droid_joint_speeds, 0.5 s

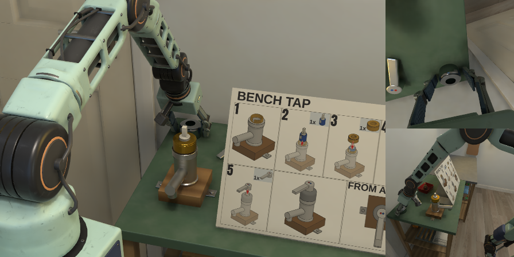R joints -6 71 1 68 -2 12 2, 763 88 27, 48 6 -88, -11 99 1, 76. Torso joints 440. Base. Camera -501 -497 918, 77 35 -54, 40 -91 -2

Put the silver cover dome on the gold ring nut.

[0.00, 0.01, 0.00, -0.01, 0.00, 0.01, 0.00, 0.75, 0.000, 0.000, 0.000, 0.000]
